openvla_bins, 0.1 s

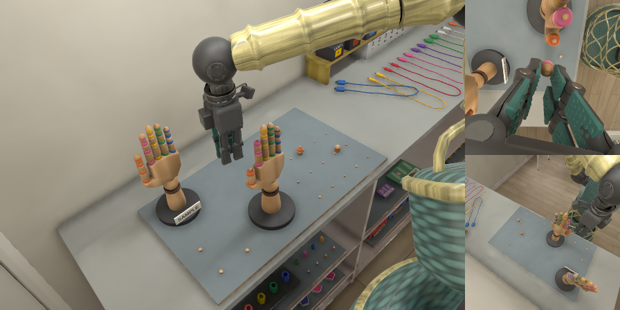R -7 -8 854, 10 72 69, 42 59 -69, 15. Camera 892, -11 -72 -69

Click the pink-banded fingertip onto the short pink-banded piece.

137 118 124 127 118 119 1
